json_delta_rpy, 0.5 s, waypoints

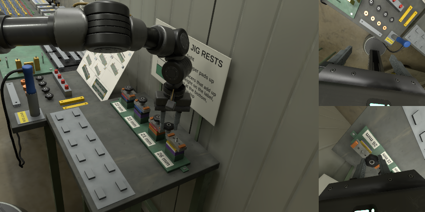R 522 -614 131, 0 1 -100, -67 74 0, 35. L 352 160 350, 0 0 -100, 0 -100 0, 110. Base. Camera -126 -1008 683, 70 48 -53, 61 -79 10

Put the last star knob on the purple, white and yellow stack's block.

{"right": {"position": {"x": 11.0, "y": -32.8, "z": -5.0}, "rotation": {"roll": -0.3, "pitch": -0.2, "yaw": 26.9}, "grip": 0.21}, "left": {"position": {"x": 0.0, "y": 0.2, "z": -0.2}}}
